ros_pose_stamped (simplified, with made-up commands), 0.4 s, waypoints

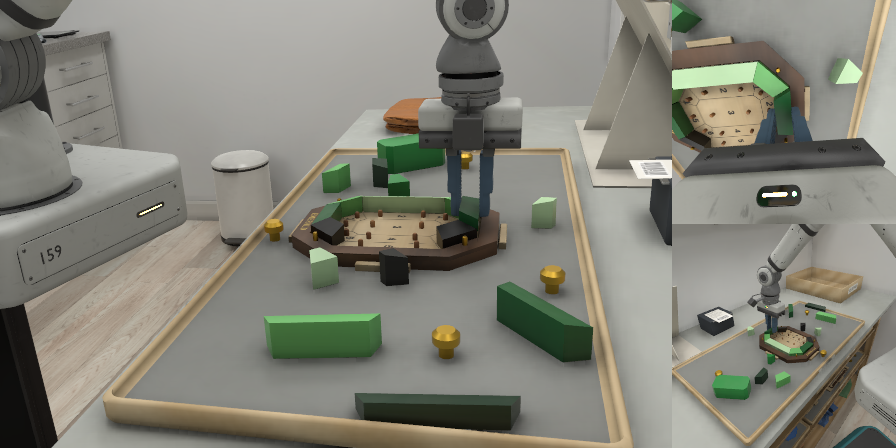R 554 247 58, 0 0 -100, 96 28 0, 21. Camera 832 -497 340, -50 79 -35, 86 51 -7
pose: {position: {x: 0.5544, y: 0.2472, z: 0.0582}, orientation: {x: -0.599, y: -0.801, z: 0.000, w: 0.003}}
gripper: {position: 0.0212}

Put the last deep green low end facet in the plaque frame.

pose: {position: {x: 0.5534, y: 0.2466, z: 0.0469}, orientation: {x: -0.599, y: -0.801, z: -0.001, w: 0.003}}
gripper: {position: 0.0000}
